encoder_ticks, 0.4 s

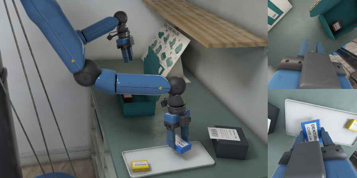R joints 13 23 67 -10 -82 55, 581 -377 61, 9 -21 -97, -92 -38 0, 57. L joints 9 11 103 13 -103 -53, 529 239 162, 19 -19 -96, -74 -67 -2, 30. Torso joints 832. Base. Camera 159 -1195 735, 24 86 -45, 97 -25 5
2201,2311,2808,1929,1114,2673,57,2152,2169,3215,2194,872,1446,30,832,0,0,2048

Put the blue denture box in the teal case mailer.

2128,2213,3026,1947,1015,2545,53,2152,2170,3214,2194,872,1447,30,832,0,0,2048
